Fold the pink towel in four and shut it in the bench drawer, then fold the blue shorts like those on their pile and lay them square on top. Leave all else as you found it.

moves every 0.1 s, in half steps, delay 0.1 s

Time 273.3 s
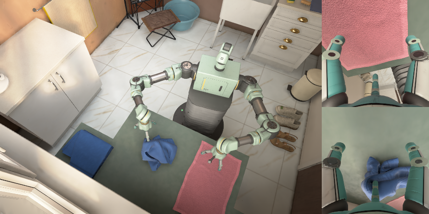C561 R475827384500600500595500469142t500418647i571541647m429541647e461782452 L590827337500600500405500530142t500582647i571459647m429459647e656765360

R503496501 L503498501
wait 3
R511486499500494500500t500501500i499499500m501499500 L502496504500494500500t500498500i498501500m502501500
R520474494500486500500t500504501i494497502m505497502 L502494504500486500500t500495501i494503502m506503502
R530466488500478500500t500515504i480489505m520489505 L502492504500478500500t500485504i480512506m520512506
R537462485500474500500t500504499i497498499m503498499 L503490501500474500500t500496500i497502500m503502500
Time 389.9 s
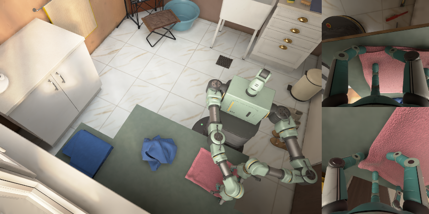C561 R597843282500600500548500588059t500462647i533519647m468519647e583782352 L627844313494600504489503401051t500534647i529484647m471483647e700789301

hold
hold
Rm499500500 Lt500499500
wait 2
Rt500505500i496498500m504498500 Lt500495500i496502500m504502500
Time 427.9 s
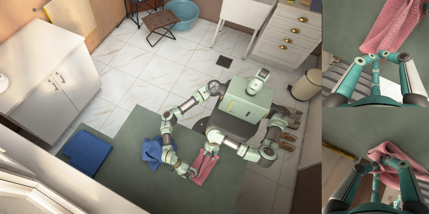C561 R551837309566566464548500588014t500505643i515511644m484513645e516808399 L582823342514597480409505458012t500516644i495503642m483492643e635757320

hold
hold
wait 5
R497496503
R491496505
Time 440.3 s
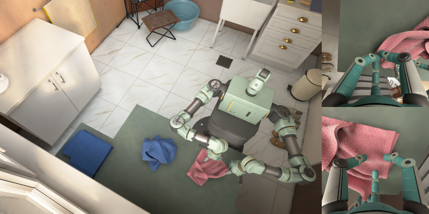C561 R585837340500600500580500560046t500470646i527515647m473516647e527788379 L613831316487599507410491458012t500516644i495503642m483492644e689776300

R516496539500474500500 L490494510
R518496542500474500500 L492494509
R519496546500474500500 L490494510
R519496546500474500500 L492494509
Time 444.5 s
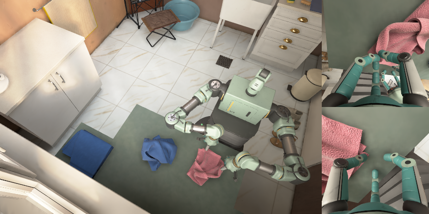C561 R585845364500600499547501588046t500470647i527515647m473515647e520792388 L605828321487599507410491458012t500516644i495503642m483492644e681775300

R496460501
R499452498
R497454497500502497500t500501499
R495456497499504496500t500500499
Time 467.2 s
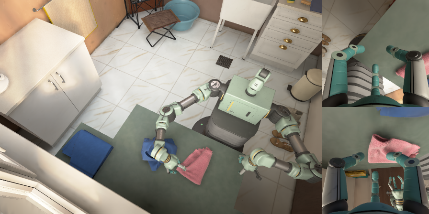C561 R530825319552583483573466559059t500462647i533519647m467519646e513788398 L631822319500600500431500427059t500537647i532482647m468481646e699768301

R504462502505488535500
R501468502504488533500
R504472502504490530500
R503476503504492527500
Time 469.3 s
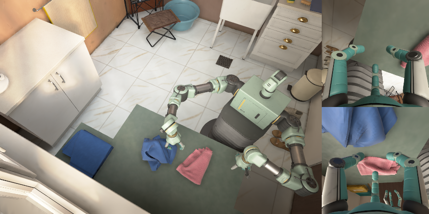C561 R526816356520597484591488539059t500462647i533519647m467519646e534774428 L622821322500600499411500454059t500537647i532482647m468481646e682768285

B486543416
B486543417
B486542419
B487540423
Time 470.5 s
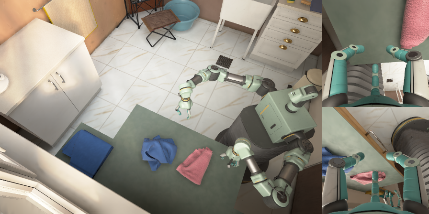C561 R545816412509597477598488487059t500462647i533519647m467519646e592774470 L610822333500600500400500505059t500537647i532482647m468481646e641768271

hold
hold
hold
hold
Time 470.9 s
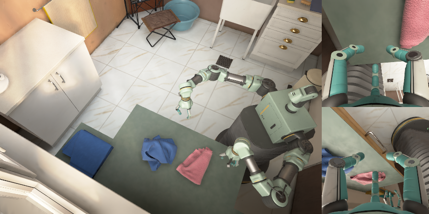C561 R545816412509597477598488487059t500462647i533519647m467519646e593774470 L610822334500600500400500506059t500537647i532482647m468481646e640768271

hold
hold
hold
R508504508496500504500
R514508514492500508500
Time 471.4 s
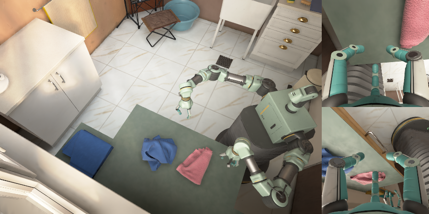C561 R545816412509597477598488487059t500462647i533519647m467519646e593774470 L610822333500600500400500506059t500537647i532482647m468481646e640768271

R520514522488500512500
R522516524486500514500
R524520526484500514500
R526522524482500516500
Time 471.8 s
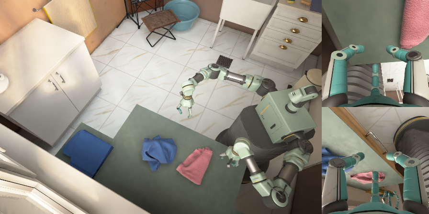C561 R548819415503596471599493488059t500462647i533519647m467519646e597780480 L610822333500600500400500506059t500537647i532482647m468481646e641768271

R526526524480498518500
R528530525480498520500
R528532525478498520500
R528534523478500520500t500499500
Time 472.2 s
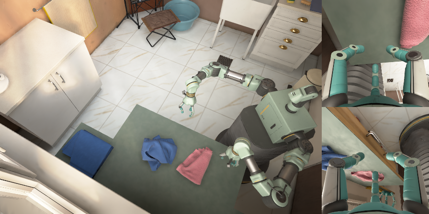C561 R551823419494592461599502489059t500462647i533519647m467519646e603789492 L610822333500600500400500506059t500537647i532482647m468481646e641768270

R528536519476500522500
R526540516476500524500
R526542512476500524500
R526544510476500524500i501500500m499501500
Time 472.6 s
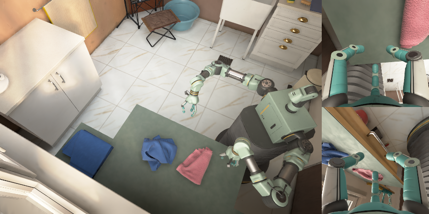C561 R555830422483584449598512488060t500462647i533519647m467519646e613798502 L610822334500600500400500506059t500537647i532482647m468481646e640768271

R524544506474498524500
R524546504474498524500
R522546502474498524500
R522548500476500524500t500499500i501501500
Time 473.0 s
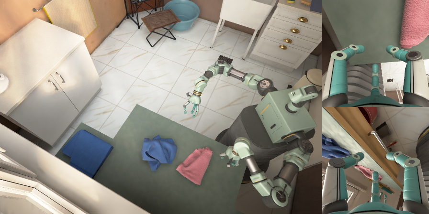C561 R558836423475575439597522486061t500462647i533519647m467519646e621804508 L610822334500600500400500506059t500537647i532482647m468481646e640768271

R520548496476500524500
R518548492476500522500
R516548488478500520500
R514548484480500520500t500499500m499500500
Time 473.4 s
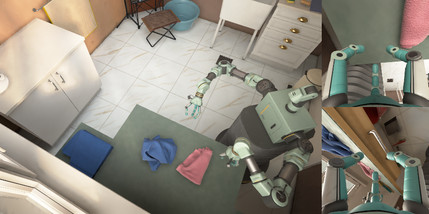C561 R561845422465561429593533483062t500461647i534520647m466519646e632813514 L610822334500600500400500506059t500537647i532482647m468481646e640768271

R512550480482500518500
R510550476482500518500
R508548474484500516500
R508546474484500516500i501501500m499501500
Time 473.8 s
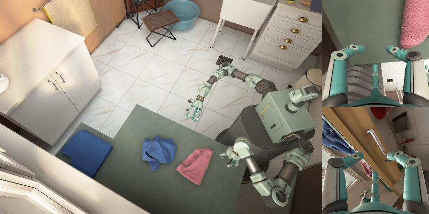C561 R562852419461551423590539480063t500460647i534520647m466519646e635819514 L610822334500600500400500506059t500537647i532482647m468481646e640768271

R507542472486500514500
R507540472486500514500
R504536474488500512500
R504532478490500510500
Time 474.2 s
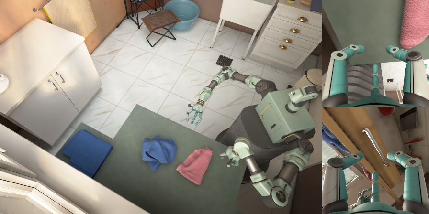C561 R563860414457539419586545476064t500460647i535520646m465520646e639829510 L610822334500600500400500506059t500537647i532482647m468481646e640768271

R504520484
R504510490496500504500
R502502496
hold
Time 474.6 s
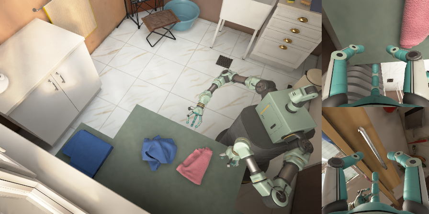C561 R563863412456535417585547474065t500460647i535520646m465520646e640832508 L610822334500600500400500506059t500537647i532482647m468481646e640768271

hold
hold
R500498494
R496500488t500501500i499499500m501500500
R492504480
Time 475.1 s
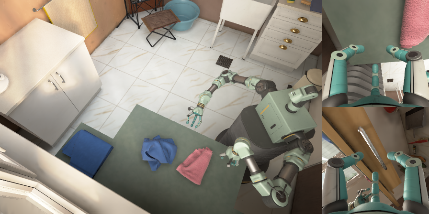C561 R563864412455534417584547474065t500460647i535520646m465520646e640833507 L610822334500600500400500506059t500537647i532482647m468481646e640768271

R488506476
R487508472m501499500
R485508470t500501500
R485510468
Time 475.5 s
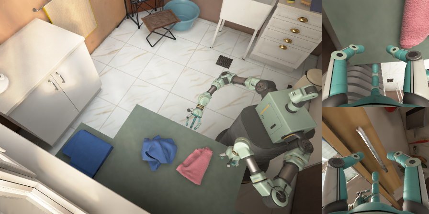C561 R561865408456534417584547474063t500461647i534520647m466520646e638835503 L610822334500600500400500506059t500537647i532482647m468481646e640768271

R487510468i499500500
R487510468i499499500
R487508470i499500500
R488506474t500504499i495497499m505497499
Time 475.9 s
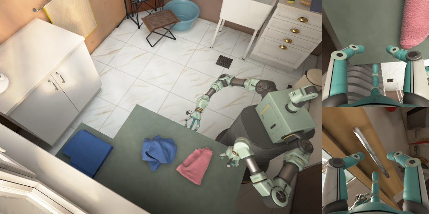C561 R558867403456534417584547474061t500462647i534519647m466520646e635838499 L610822334500600500400500506059t500537647i532482647m468481646e640768271

R490506480t500504500i497498500m503498500
R494506486t500511500i491495500m509495500
R498508492t500506499i493496499m507496499
Rt500516495i479488492m521488492
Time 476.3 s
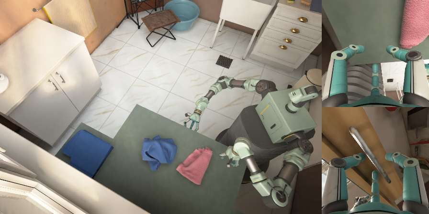C561 R556868400456534417584547474052t500467647i529517646m470517646e633839496 L610822333500600500400500506059t500537647i532482647m468481646e640768271

Rt500503500i497498500m503498500
Rt500508498i492495497m508495497
Rt500497503i505503504m495503504
Rt500501502i501500503m499500503
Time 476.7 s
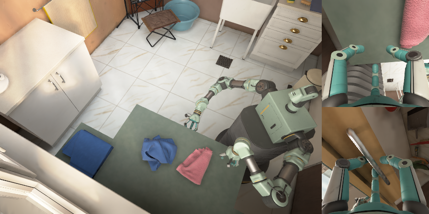C561 R556870399455534417584547474025t500478645i517510644m482510644e633840496 L610822334500600500400500506059t500537647i532482647m468481646e640768271

Rt500500502i501501503m499501503
Rt500504501i497499501m502499501
Rt500505500i496498500m504498500
Rt500505500i495497500m504497500
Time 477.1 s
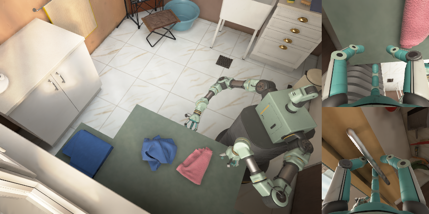C561 R556870399455534417584547474025t500480647i517510647m482510647e633840496 L610822333500600500400500506059t500537647i532482647m468481646e640768271

Rt500506500i496497500m504497500
Rt500505500i496497500m505498500
Rt500506500i495497500m505498500
Rt500506500i495497500m505498500
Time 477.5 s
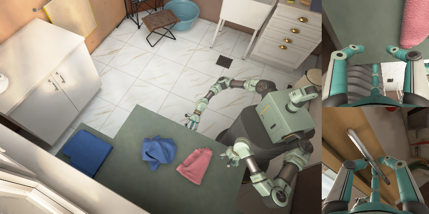C561 R556869399455534417584547474015t500485647i513507647m486508647e633840496 L610822333500600500400500506059t500537647i532482647m468481646e640768271

Rt500506500i495497500m505497500
Rt500507499i495497500m505497500
Rt500508499i495497500m505497500
Ri495497499m505497499
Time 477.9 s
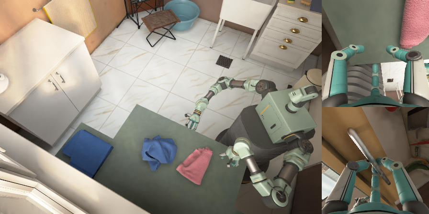C561 R556869399455534417584547474002t500490648i507504647m492505647e633839496 L610822333500600500400500506059t500537647i532482647m468481646e640768271

Rt500510495i490495495m509494495
Rt500522487i476487482m523487483
Rt500531478i466481468m533481469
Rt500532477i465480466m534481467
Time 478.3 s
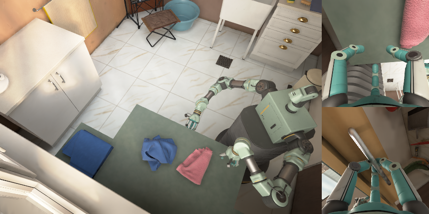C561 R556869399455534417584547474000t500493647i505502646m495502646e633839495 L610822333500600500400500506059t500537647i532482647m468481646e640768271

hold
Ri466481467m533482468
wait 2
R510500506
R512500512
R516500518
R518502526
R521502532
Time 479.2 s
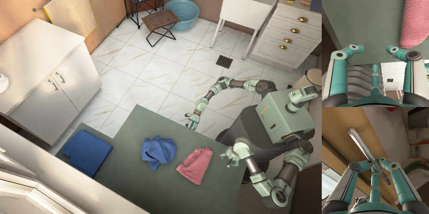C561 R556869399456534417584547474000t500493647i505502646m496502646e634839497 L610822333500600500400500506059t500537647i532482647m468481646e641768270

R525502538
R525502540
R527502543
R527502543
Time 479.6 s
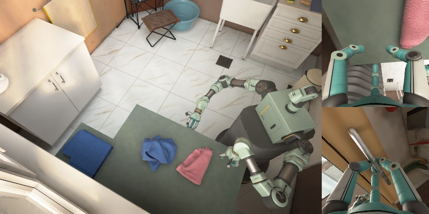C561 R558869404455534417584547474000t500493647i505502646m496502646e637838500 L610822333500600500400500506059t500537647i532482647m468481646e641768270

R527502545
R529502545
R529502547
R529502545
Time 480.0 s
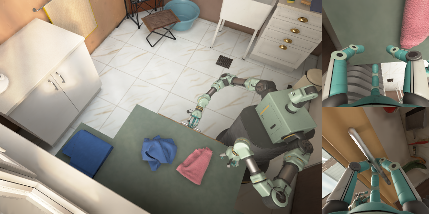C561 R561869409455534417584547474000t500493647i505502646m496502646e641837504 L610822333500600500400500506059t500537647i532482647m468481646e641768270

R527500545
R527500543
R525502540
R525502536
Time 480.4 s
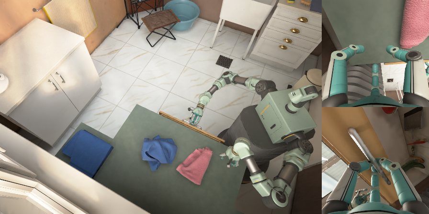C561 R564869415455534417584547474000t500493647i505502646m496502646e645835508 L610822333500600500400500506059t500537647i532482647m468481646e640768271

R523502534
R521502530
R520502526
R516502520
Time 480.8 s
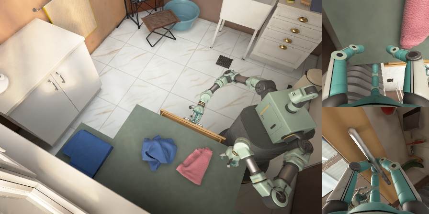C561 R567869419455534417584548474000t500493647i505502646m496502646e648834510 L610822333500600500400500506059t500537647i532482647m468481646e640768271

hold
hold
hold
R516502518
R519500528
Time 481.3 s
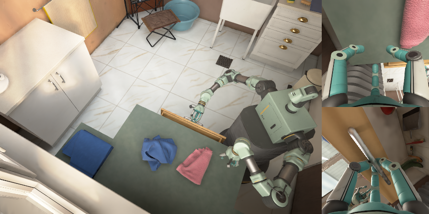C561 R567869420455534417584547474000t500493647i505502646m496502646e649834511 L610822333500600500400500506059t500537647i532482647m468481646e640768271

R525500536
R527500541
R527502541
R527502541
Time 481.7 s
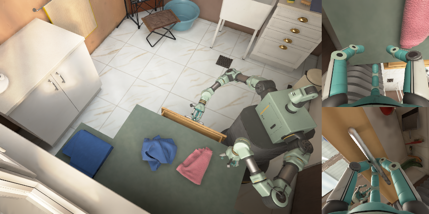C561 R569869424455534417584547474000t500493647i505502646m496502646e653833513 L610822333500600500400500506059t500537647i532482647m468481646e640768271

R525502540
R525500538
R525500538
R527502541
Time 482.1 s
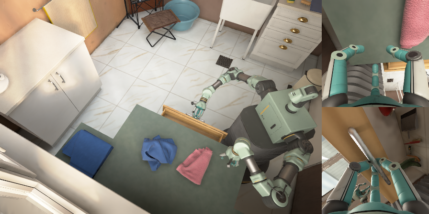C561 R572869429455534417584547474000t500493647i505502646m496502646e657832516 L610822333500600500400500506059t500537647i532482647m468481646e640768271

R527502541
R527502541
R527502541
R525500538
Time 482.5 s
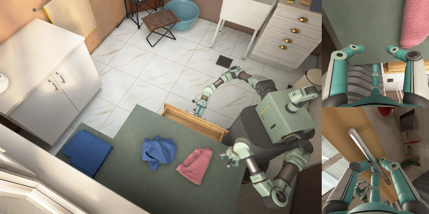C561 R575869434455534417584548474000t500493647i505502646m496502646e661830518 L610822333500600500400500506059t500537647i532482647m468481646e640768271

R521500530
hold
hold
hold
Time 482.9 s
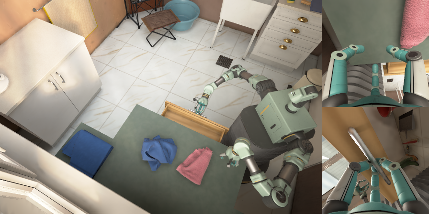C561 R577869438455534417584547474000t500493647i505502646m496502646e663829519 L610822333500600500400500506059t500537647i532482647m468481646e640768271

hold
R516502518
R521502530
R527502541
R529502545
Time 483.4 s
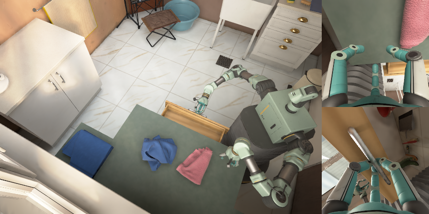C561 R577869439456534417584547474000t500493647i505502646m496502646e664829519 L610822333500600500400500506059t500537647i532482647m468481646e640768271

R529502545
R527502543
R523502532
hold
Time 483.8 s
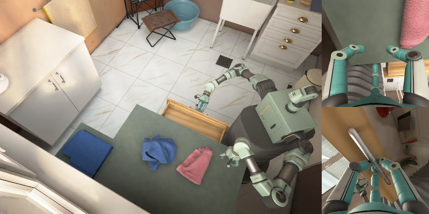C561 R580869445455534417584547474000t500493647i505502646m496502646e668828521 L610822333500600500400500506059t500537647i532482647m468481646e640768271

hold
hold
hold
R514502516
R520502524
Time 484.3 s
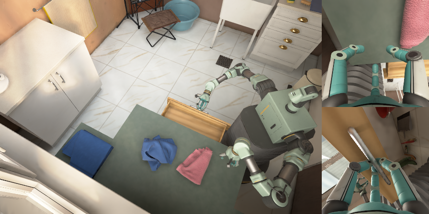C561 R581869447456534417584547474000t500493647i505502646m496502646e670827522 L610822333500600500400500506059t500537647i532482647m468481646e640768271

R523502532
R525502534
R525502536
R523502534
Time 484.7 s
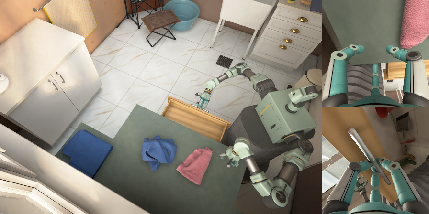C561 R584869451456534417584547474000t500493647i505501646m496502646e673826523 L610822333500600500400500506059t500537647i532482647m468481646e640768271

R520502526
hold
hold
hold
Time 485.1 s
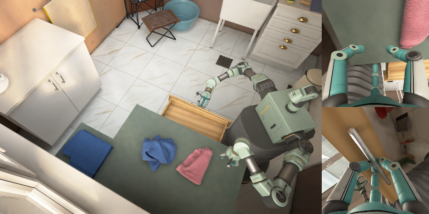C561 R585869453456534417584548474000t500493647i505501646m496502646e674825523 L610822333500600500400500506059t500537647i532482647m468481646e640768271

hold
R514502516
R520502524
R523502532
R525502534
R525502534
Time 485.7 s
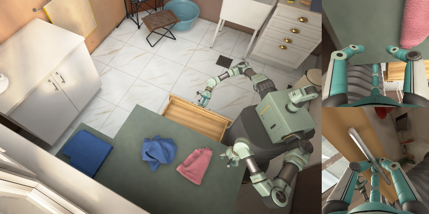C561 R586869456456534417584547474000t500493647i505501646m496502646e677824524 L610822333500600500400500506059t500537647i532482647m468481646e640768271

R523502534
R520502526
R516502518
hold
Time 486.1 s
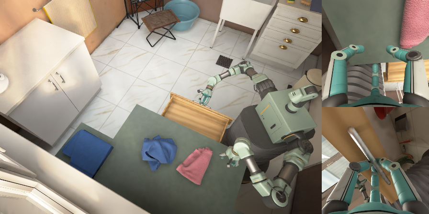C561 R588869459456534417584547474000t500493647i505501646m496502646e679823524 L610822333500600500400500506059t500537647i532482647m468481646e640768271

hold
hold
R514502516
R520502524
R523502532
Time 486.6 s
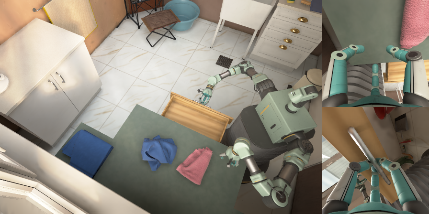C561 R589869460456534417584547475000t500493647i505501646m496502646e679823524 L610822333500600500400500506059t500537647i532482647m468481646e640768271

R523502532
R520502526
hold
hold
